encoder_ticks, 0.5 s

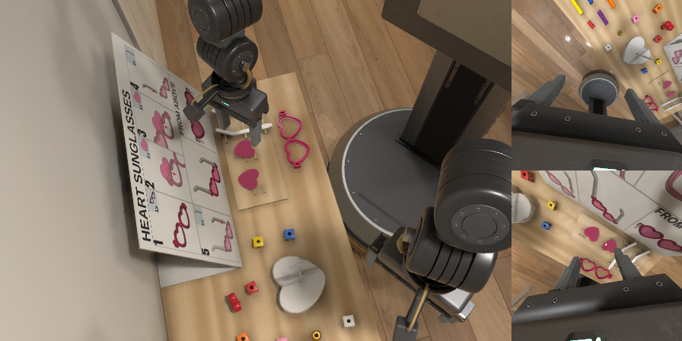R joints 116 39 -116 123 -66 6 165, 476 -242 941, 11 8 -99, 12 -99 -7, 62. L joints 119 18 -106 91 -84 27 160, 545 157 1049, 0 0 -100, 0 -100 0, 110. Torso joints 681. Base. Camera 744 122 1762, -25 -32 -91, -66 75 -8
3363,2490,729,3443,1299,2115,3929,62,3398,2255,847,3082,1096,2355,3874,110,681,0,0,2048

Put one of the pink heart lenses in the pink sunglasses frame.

3218,2572,685,3495,1365,1911,3862,62,3398,2256,847,3082,1096,2356,3873,110,680,0,0,2048
